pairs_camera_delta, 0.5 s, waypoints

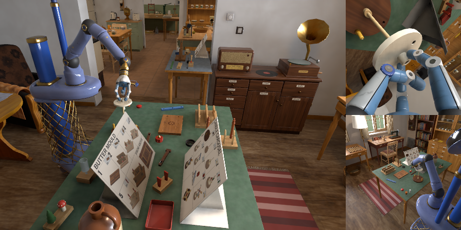R -307 -101 1322, 1 96 -28, 9 -28 -96, 26, tips 0 29 102, 16 6 149, -16 4 149. Base. Camera 801, 1 -87 -49

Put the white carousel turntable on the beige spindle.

position x=-1 y=+20 z=+0 rotation rx=-0.4 ry=-3.1 rz=-0.7 grip=-15 thumb thumb_x=+0 thumb_y=+0 thumb_z=+0 index index_x=-13 index_y=-3 index_z=-5 middle middle_x=+12 middle_y=-1 middle_z=-5 | base forward=+0 left=+0 turn_left=+0.0
